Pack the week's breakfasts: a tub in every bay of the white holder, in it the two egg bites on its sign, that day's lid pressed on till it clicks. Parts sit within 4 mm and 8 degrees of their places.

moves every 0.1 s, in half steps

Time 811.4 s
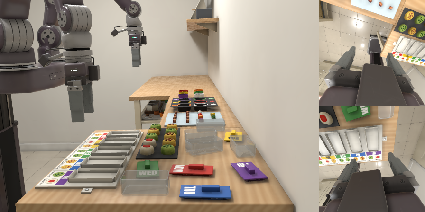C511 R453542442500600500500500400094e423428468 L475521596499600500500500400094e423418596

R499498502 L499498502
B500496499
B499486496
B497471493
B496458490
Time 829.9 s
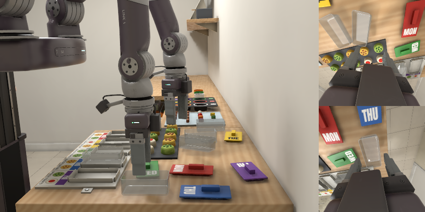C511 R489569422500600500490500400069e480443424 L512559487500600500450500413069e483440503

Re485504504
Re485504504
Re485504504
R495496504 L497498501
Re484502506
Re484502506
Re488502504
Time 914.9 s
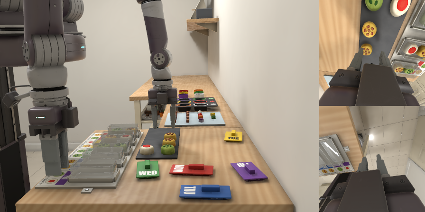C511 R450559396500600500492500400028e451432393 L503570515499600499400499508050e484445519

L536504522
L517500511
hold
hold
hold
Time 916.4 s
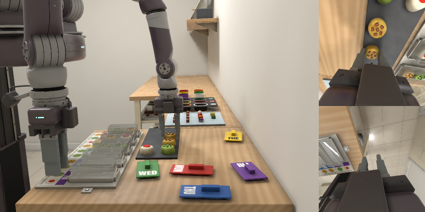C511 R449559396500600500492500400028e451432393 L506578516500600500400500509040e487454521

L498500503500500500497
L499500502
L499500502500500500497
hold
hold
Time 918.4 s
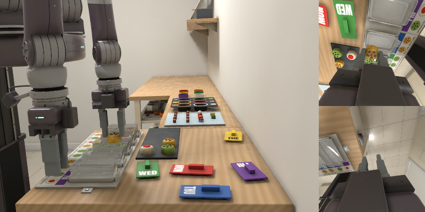C511 R449559396500600500492500400028e451432393 L465563466501600501400501508038e455438484

L470516470
L486512488
hold
hold
L497498501499500502500
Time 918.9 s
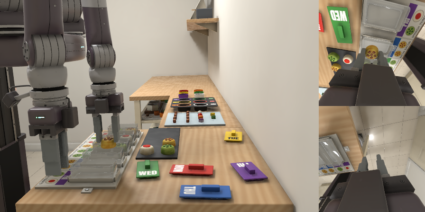C511 R449559396500600500492500400028e451432394 L462565464500600500400500508038e452441481

L497498501
hold
hold
L499512504500500500496
L498524506
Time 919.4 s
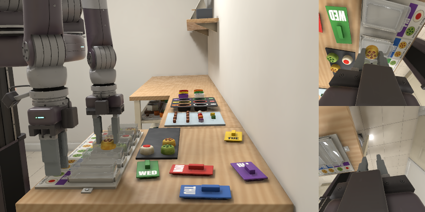C511 R449559396500600500492500400028e451432393 L462567464500600500400499508038e452442481

L499534504
L501538503
L502536501
L502526501
L502512501
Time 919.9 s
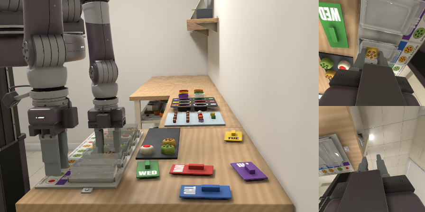C511 R449559396500600500492500400028e451432394 L463576464500600500400499508037e454450479

L501502503498500499510
L499500502500500500505
L499498502
L499492502
L498486503
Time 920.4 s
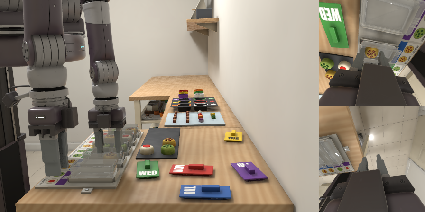C511 R449559396500600500492500400028e451432393 L463575464500600500400499508042e454450479

hold
hold
hold
L499498502498500499473
hold
hold
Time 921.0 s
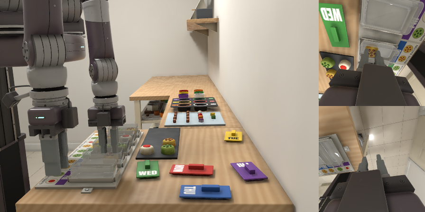C511 R449559396500600500492500400028e451432393 L463574464500600500400500508015e454449479

hold
L499502502
L499506502
L499506502
hold
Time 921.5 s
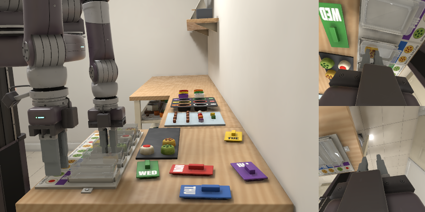C511 R449559396500600500492500400028e451432393 L463575464500600500400500508015e454450479

L502502501
L506502502
L512502501
L514502500
L509502501
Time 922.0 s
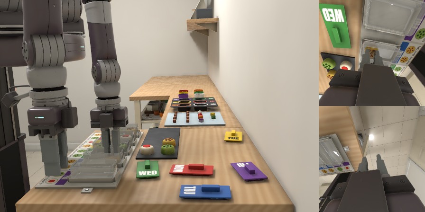C511 R449559396500600500492500400028e451432393 L465575463500600500400500508015e455450480

hold
L501502503
hold
hold
hold
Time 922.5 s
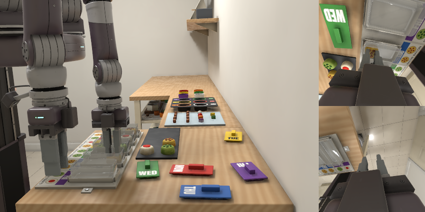C511 R449559396500600500492500400028e451432393 L465575463500600500400500508016e456451480

L501488503
L501472506
L511454512
L525450527
L549466548
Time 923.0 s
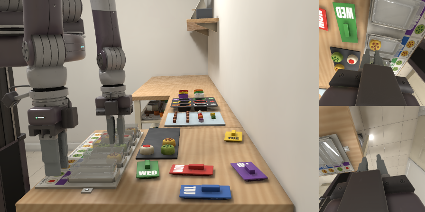C511 R449559396500600500492500400028e451432393 L470566467500600499400500508015e457443483

L570488565503500499535
L581504572
L585512575
L586514576
L584512576
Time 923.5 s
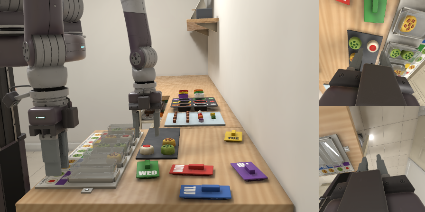C511 R450559396500600500492500400028e451432393 L491568486499600500400499508050e473444497

L579510573
L572510568
L554508552
L535504534
L515502517
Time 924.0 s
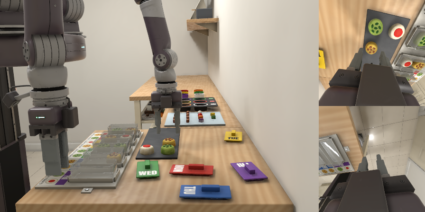C511 R450559396500600500492500400028e451432393 L505571499499600500400499508050e482447509

hold
hold
hold
hold
L499514502500500500497
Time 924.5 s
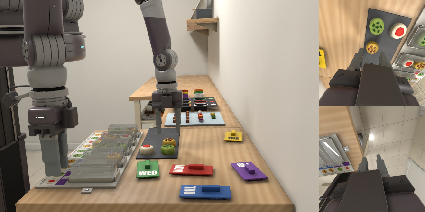C511 R449559396500600500492500400028e451432393 L505571500500600500400500508049e483448509

L497528501500500500496
L497534501498500499497
L500530500
L499518502500500500500
L499506502
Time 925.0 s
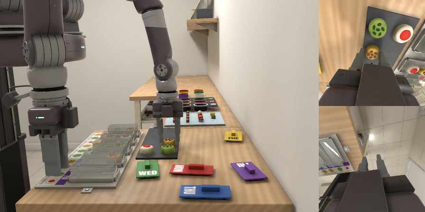C511 R449559396500600500492500400028e451432393 L505578499500600500400500508044e484455509

L496500502
L496498502500500500497
L499498502500500500496
L499498502498500499497
hold
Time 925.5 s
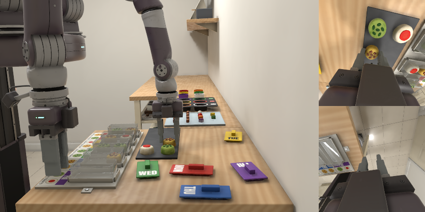C511 R449559396500600500492500400028e451432393 L505578499500600500400500508039e484455509

L498498503500500500500
L499498502500500500497
L499498502500500500496
L499498502500500500508
hold
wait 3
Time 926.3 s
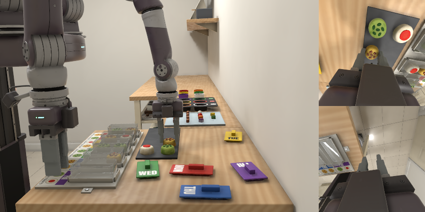C511 R449559396500600500492500400028e451432393 L505578499500600500400500508039e484455509

L496486502
L493470500
L481448489
L464436478
L440444464
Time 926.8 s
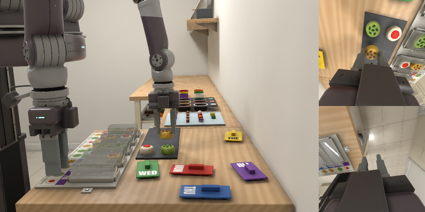C511 R450559396500600500492500400028e451432393 L502569497500600500400500508039e480445507

L423460453
L413478446
L411490442
L409496442
L407496441
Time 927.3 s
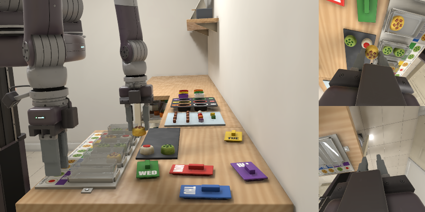C511 R449559396500600500492500400028e451432393 L480563482501600501400501508039e467438494

L409494442
L407496444
L411500446
L422506451
L443512466
